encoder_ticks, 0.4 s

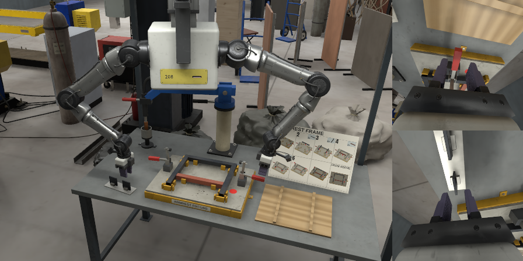R joints -6 59 -77 112 7 -53 13, 75 -304 107, 0 0 -100, -92 40 0, 30. L joints 40 73 -121 114 20 -31 -26, 123 388 159, -4 -13 -99, 95 -32 0, 41. Torso joints 641. Base. Camera 1615 62 1157, -89 0 -46, -1 100 0
1984,2721,1172,3320,2127,1446,2194,30,2497,2882,666,3345,2273,1698,1756,41,641,0,0,2048

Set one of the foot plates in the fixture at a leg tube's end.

1985,2715,1174,3308,2131,1452,2195,30,2498,2882,666,3345,2275,1697,1756,41,641,0,0,2048
